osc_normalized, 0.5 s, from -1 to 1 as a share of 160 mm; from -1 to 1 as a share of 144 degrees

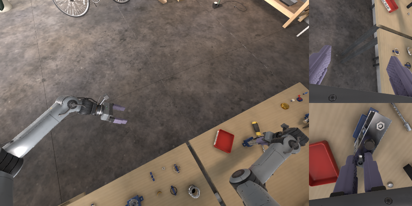R 287 -672 149, 0 1 -100, -51 -86 -1, 16. L 462 171 260, -4 -80 -59, -89 -24 38, 94. Base. Camera 219 -2 972, 40 -2 -92, -4 -100 0

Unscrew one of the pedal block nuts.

[0.002, 0.000, 0.002, -0.001, 0.002, -0.407, 0.66, 0.000, 0.000, 0.000, 0.000, 0.000, 0.000, -1.00, 0.000, 0.000, 0.000]
